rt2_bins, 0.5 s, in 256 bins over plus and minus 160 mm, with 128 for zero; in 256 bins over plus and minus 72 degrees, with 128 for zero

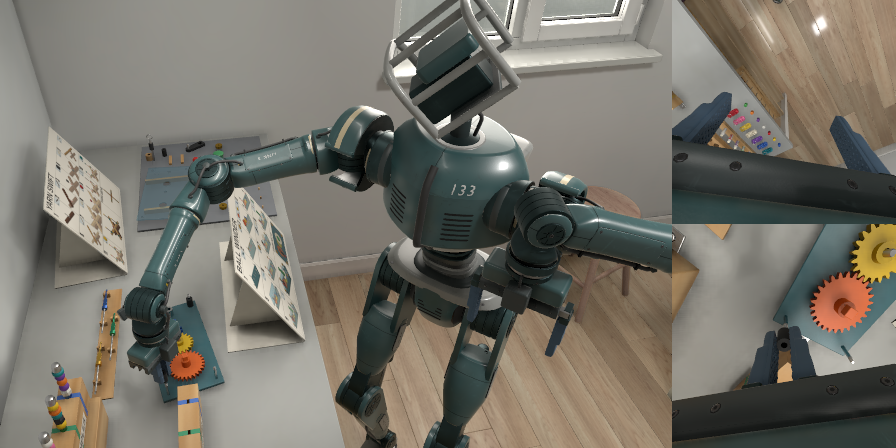R 549 -363 866, 0 -1 -100, -98 -20 0, 14. L 358 260 1247, 0 0 -100, -4 100 0, 110. Base. Camera 1011 389 1932, -64 -44 -63, -58 82 2

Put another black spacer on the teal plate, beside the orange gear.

0 126 128 121 129 128 128 254 128 128 128 128 128 128 0 128 128 128
